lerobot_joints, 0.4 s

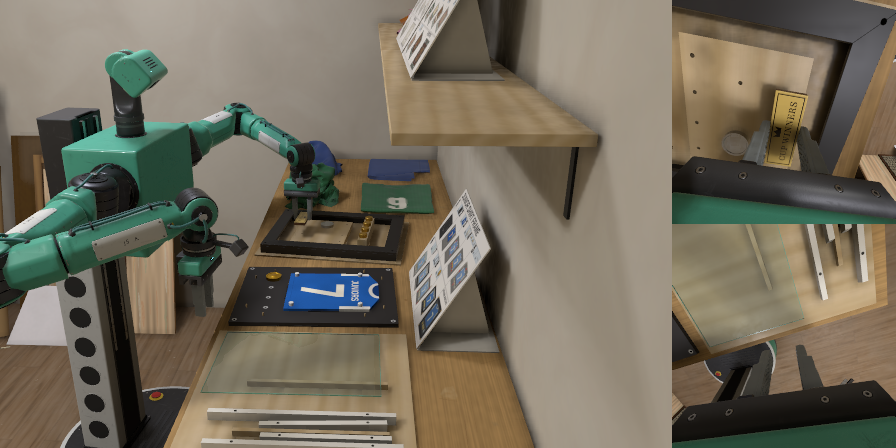R joints 81 88 -68 125 97 -100 38, 405 -442 201, 0 1 -100, -1 -100 -1, 30. L joints 109 86 -119 128 85 -81 -48, 406 418 79, 0 -1 -100, -100 -1 0, 35. Torso joints 599. Base. Camera 884 -1543 831, -17 92 -36, 98 18 -1
{"right_j1.pos": 80.7, "right_j2.pos": 87.9, "right_j3.pos": -68.1, "right_j4.pos": 125.0, "right_j5.pos": 97.3, "right_j6.pos": -100.4, "right_j7.pos": 38.2, "right_grip.pos": 28, "left_j1.pos": 109.4, "left_j2.pos": 85.9, "left_j3.pos": -119.0, "left_j4.pos": 127.7, "left_j5.pos": 85.1, "left_j6.pos": -81.1, "left_j7.pos": -47.8, "left_grip.pos": 31, "t1.pos": 598.5, "forward.pos": 0.0, "left.pos": 0.0, "turn_left.pos": 0.0}

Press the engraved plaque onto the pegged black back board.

{"right_j1.pos": 80.7, "right_j2.pos": 87.9, "right_j3.pos": -68.1, "right_j4.pos": 124.9, "right_j5.pos": 97.4, "right_j6.pos": -100.5, "right_j7.pos": 38.2, "right_grip.pos": 28, "left_j1.pos": 110.6, "left_j2.pos": 76.0, "left_j3.pos": -119.4, "left_j4.pos": 132.4, "left_j5.pos": 87.2, "left_j6.pos": -79.5, "left_j7.pos": -32.8, "left_grip.pos": 23, "t1.pos": 598.0, "forward.pos": -0.1, "left.pos": 0.0, "turn_left.pos": 0.0}
